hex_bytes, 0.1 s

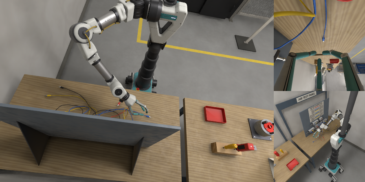R 193 1041 349, 69 68 -25, 59 -34 73, 25, tips 0 -19 199, 16 10 199, -17 10 199. Base. Camera 1964, 12 89 44, 99 -13 0

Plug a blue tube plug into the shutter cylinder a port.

8578068B17FF80C7E8DA6800800800800800800800800800800800800
